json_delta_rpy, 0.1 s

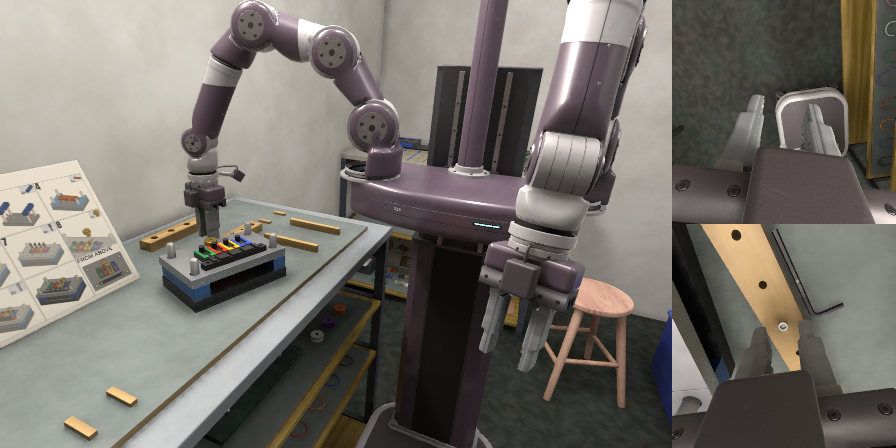R 179 -553 69, 0 1 -100, -25 -97 -1, 27. L 423 134 149, 21 -6 -98, -32 -95 -1, 36. Base. Camera 880 113 462, -84 -39 -36, -43 90 3

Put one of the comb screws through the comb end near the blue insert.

{"right": {"position": {"x": 0.2, "y": 0.4, "z": -6.6}, "grip": 0.23}}
